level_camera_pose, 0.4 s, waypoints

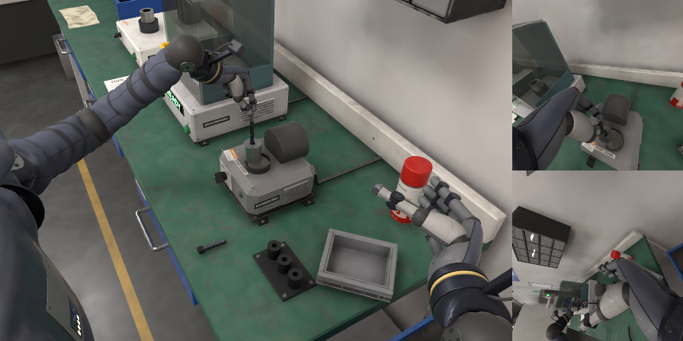R 197 388 402, -48 -8 87, 80 38 47, 96, tips 15 -12 123, 21 106 124, 4 106 125, -13 107 122, -28 104 102. L -14 559 854, 40 91 -15, -35 0 -94, 0, tips 15 -36 124, 16 -55 126, 6 -45 63, -10 -43 56, -22 -42 51. Camera 834, 0 66 75, 100 0 0
R549597350452492587580538547096t500500500i500500500m500500500r500500500l500500500 L496640463540591485465500406000t500500500i500500500m500500500r500500500l500500500

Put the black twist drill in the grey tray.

L498629462539591485465500406000t501488496i502512496m500501501
